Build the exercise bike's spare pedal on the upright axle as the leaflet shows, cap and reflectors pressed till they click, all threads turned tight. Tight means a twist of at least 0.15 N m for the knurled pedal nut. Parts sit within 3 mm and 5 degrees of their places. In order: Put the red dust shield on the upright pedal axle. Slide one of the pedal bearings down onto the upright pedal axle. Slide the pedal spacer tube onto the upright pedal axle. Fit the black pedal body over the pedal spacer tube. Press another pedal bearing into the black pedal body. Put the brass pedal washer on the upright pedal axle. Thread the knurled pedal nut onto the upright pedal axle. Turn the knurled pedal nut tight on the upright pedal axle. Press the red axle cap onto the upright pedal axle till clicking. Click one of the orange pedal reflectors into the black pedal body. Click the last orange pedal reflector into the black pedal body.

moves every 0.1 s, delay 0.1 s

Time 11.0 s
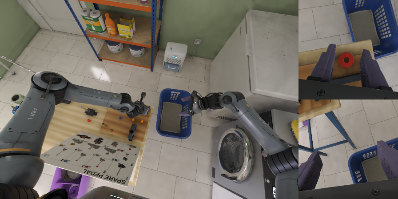C569 R550689309436576512530511595094e612608234 L493704316526588540584500445043e412596296

L500507500
L500506500
hold
hold
hold
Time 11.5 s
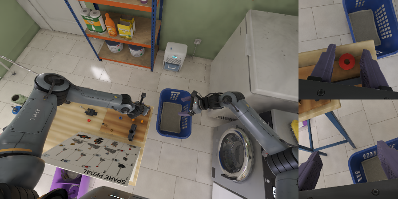C569 R550689309436576512530511595094e612608234 L493706316526588540584500445043e413597296

L500500500500500499479
hold
hold
hold
hold
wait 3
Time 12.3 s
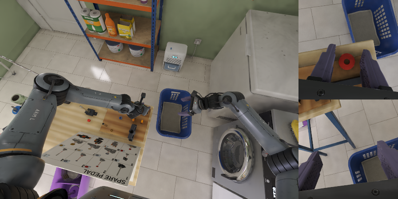C569 R550689309436576512530511595094e612608234 L493706316527587540584499445041e413597296

hold
hold
hold
hold
L500489500
L498477500
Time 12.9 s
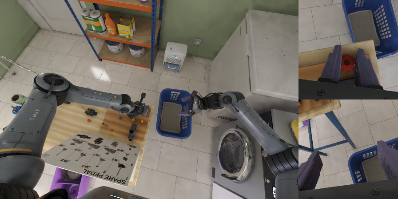C569 R550689309436576512530511595094e612608234 L493704316527587540583499445025e412596296

L493465500
L487458499
L477461498500495501500
L468468498500489501500e474482495
L460476498500486500500e471485490
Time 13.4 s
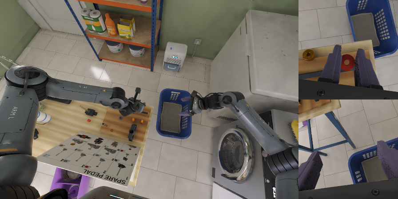C569 R550689309436576512530511595094e612608234 L483684315524587543588500452025e399585295

L454483498500485500500e467487487
L450489497500485500500e466490482
L449491496500485500500e465490479
L450492496500485500500
L450492496500486501500
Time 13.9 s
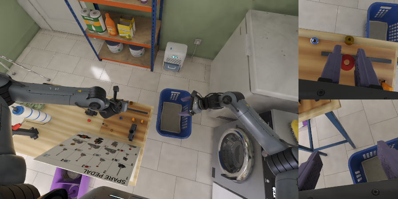C569 R551689311436576512530511595094e613607236 L458677315511587548598499479025e381579286

L450491496500486501500
L450491497500485500500
L450492497500485500500
L450492496500486500500
L451491495500486500500
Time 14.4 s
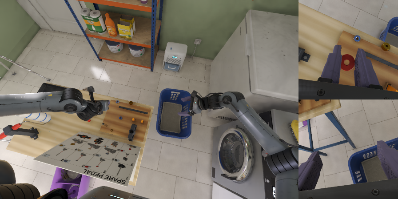C569 R551689311436576512530511595094e613608236 L430672313497587549600499507025e363574268

L450491495500485500500
L450492496500486500500
L452492496500486500500
L458493496500487501500
L466496497500490501500
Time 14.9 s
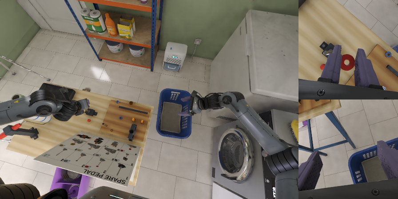C569 R551689311436576512530511595094e613607236 L403667311484587546594499533025e353569248

L479503498500494500500
L490508499
L497506500500499500500
hold
hold
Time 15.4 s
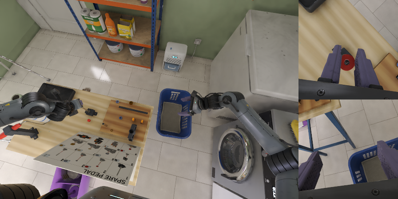C569 R551689311436576512530511595094e613607236 L397669310482587545592499539025e352569244

hold
L500502501499501500500
L500504501498501500500
L500505501
L500504500
hold
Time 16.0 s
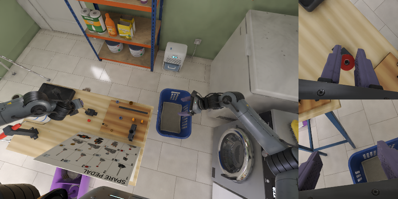C569 R551689311436576512530511595094e613608236 L397671310482588544592500538025e353569246

L500501500
hold
hold
L500509500
L500520500
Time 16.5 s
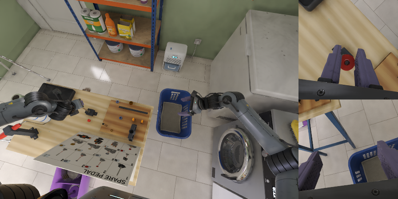C569 R551689311436576512530511595094e613607236 L397673310482588544592500538025e353569247

L500527500
L500531499
L500533499
L500532500
L500528500
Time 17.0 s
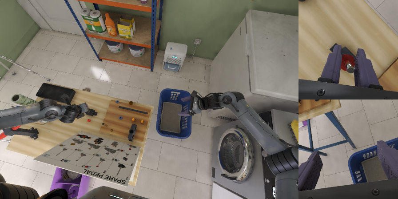C569 R551689311436576512530511595094e613608236 L397690310482588544592500538025e356575255

L500523500
L500516499
L500515499499500500515
L500506500
hold
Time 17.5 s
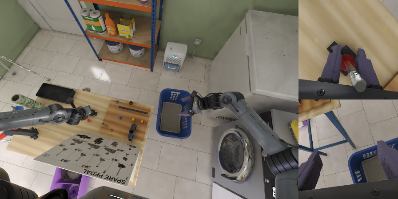C569 R551689311436576512530511595094e613608236 L397698310482588544593500538031e359578259

hold
hold
hold
L500487500
L500473500
L499461500
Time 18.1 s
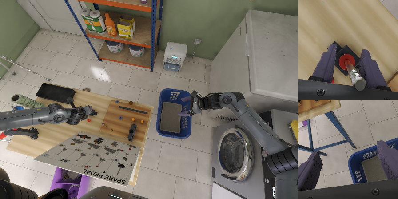C569 R551689311436576512530511595094e613607236 L397694310482588544593500538040e357576255

L501452501
L505449503
L511452505
L522464509498505500500
L532480514496510500500
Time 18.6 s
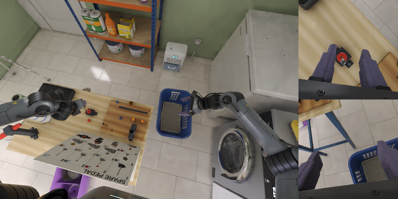C569 R551689311436576512530511595094e613607236 L400668312483588544593500537040e354569249

L541498518496512500500e518504541
L546511519495514499500
L548518519495514499500
L546523517496513500500
L544527517496514499500
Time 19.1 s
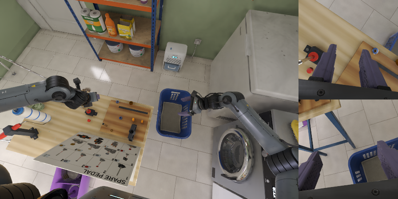C569 R551689311436576512530511595094e613608236 L424671322494592539599501513040e367574273

L540532515496514499497
L532538513497510499500e531516527
L525543510498506499500
L515543506
L507539502
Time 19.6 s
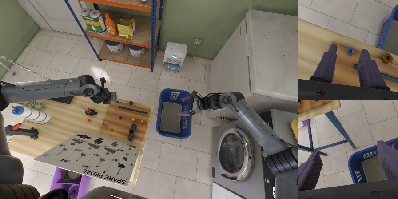C569 R551689311436576512530511595094e613607236 L443692329502594534600500493037e383584286

L501528500
L499517500
L499508500
hold
hold
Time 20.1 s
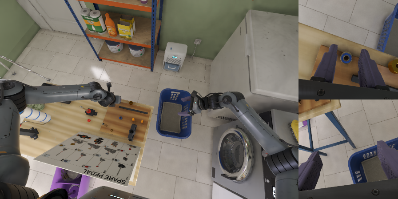C569 R551689311436576512530511595094e613607236 L444703329502594534600500494037e386589287

hold
hold
L500504501
L500508501
L500508500
L500506501
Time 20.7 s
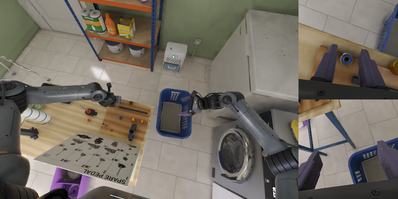C569 R551689311436576512530511595094e613607236 L444705329502594534600500494037e387590287

hold
hold
L500500499500500500479
hold
hold
hold
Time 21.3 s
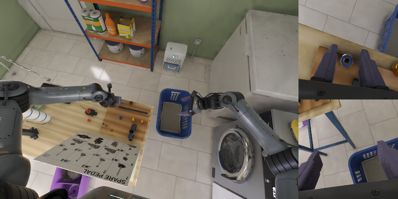C569 R551689311436576512530511595094e613607236 L444706330502594534600500494037e387591287

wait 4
L500500500500500500495
hold
hold
L499489500
L498475500
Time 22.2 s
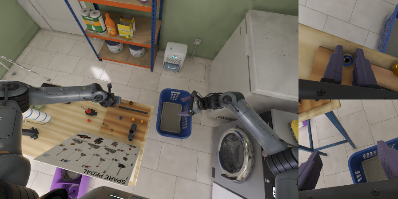C569 R551689311436576512530511595094e613608236 L444704329502594534600500494021e386590287

L494463499
L488456496500499500500e478474491
L479456491500495500500
L471461488500491500500
L464469485499488500500
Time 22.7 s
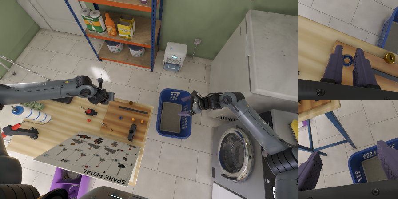C569 R550689309436576512530511595094e612608234 L433682324500594535600500501021e372578277

L460474483499487500500
L457478481500487501500
L456481481500487501500
L456482481500487500500
L457483482500488500500
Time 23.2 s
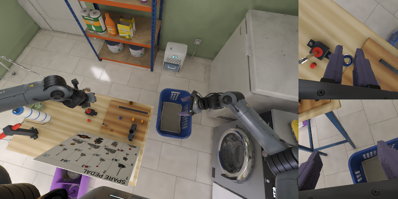C569 R550689309436576512530511595094e612608234 L409669314491594533597500526021e357571257

L462489484500489500500
L470496487500491500500
L483504493500495500500
L493509498
L498507500
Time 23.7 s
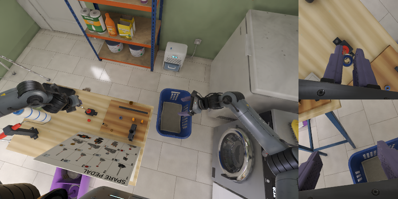C569 R550689309436576512530511595094e612608234 L395668308487594532592500538021e351569245

L500503500
hold
hold
L501502500
L501505500499500500500
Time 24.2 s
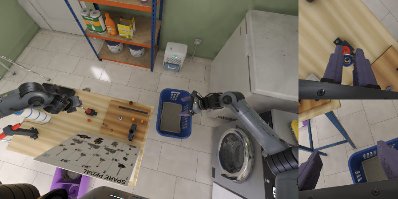C569 R550689309436576512530511595094e612608234 L395670308487594532592500538021e352569245

L501505500
L500504501
L500503500
L500502500
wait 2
L500502500500500500510
L500502500500500500508
hold
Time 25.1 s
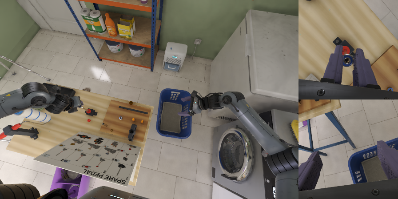C569 R550689309436576512530511595094e612608234 L396671308487594531592500538021e352569247

hold
hold
hold
L500497500
L500492500499500499500
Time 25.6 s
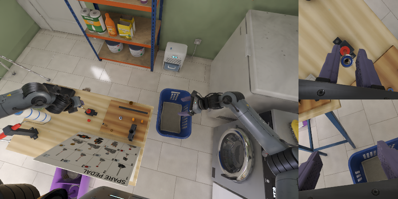C569 R550689309436576512530511595094e612608234 L396671308487594531592500538029e352569247

L500492501495500498500
L500497500489500496500
L500501500486500494500
L500502500486500494500
L500502499487500495500
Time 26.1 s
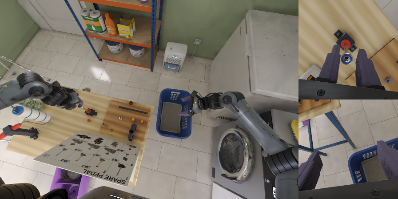C569 R550689309436576512530511595094e612608234 L396670308495599512592500538029e354569251

L501501499488500495500
L501500500492500497500
L500500500497500499500
hold
hold
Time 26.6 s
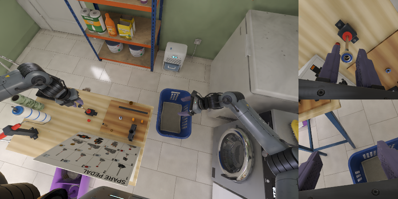C569 R550689309436576512530511595094e612608234 L396670307500600500592500538029e355570255

L500500500500500500483
hold
hold
hold
hold
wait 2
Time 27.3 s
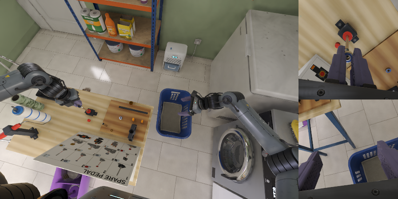C569 R550689309436576512530511595094e612608234 L396670307500600500592500538012e355570255

hold
L500503500
L500507499
L500511498
L501516498
R501500499 L501520498503500502500
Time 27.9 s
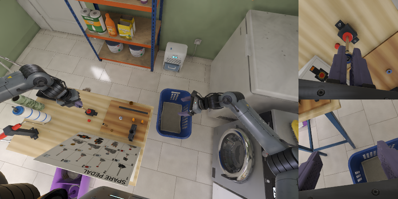C569 R549689310436576512530511595094e612608234 L396672307500600500592500538012e356570256

L501524498509500504500
L500525499515500506500
L500525499517499507500
L500524500517499507500
L500526501517500507500
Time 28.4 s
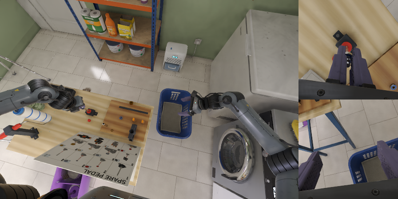C569 R549689309436576512530511595094e612608234 L396680307490596525592500538012e354572251

L500527501518500507500
L500526502518500507500e502508505
L499527502514500506500e505511509
L499529502508499504500e508514515
L499529503
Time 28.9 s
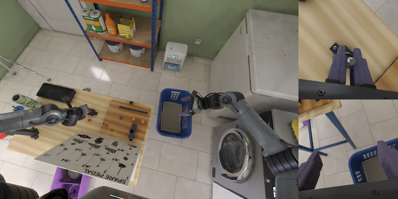C569 R550689309436576512530511595094e612608234 L396689307479584550592500539013e355576252

L499528503501500500500
L499525503
L498521503
L498517503
hold
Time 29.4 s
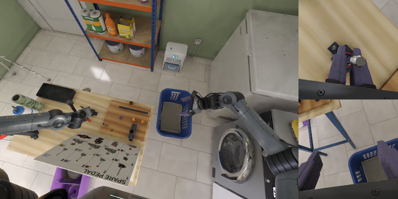C569 R549689309436576512530511595094e612608234 L396695307479584551592500539013e357579255

hold
L500502501
L500488500
L500466501
L500449501
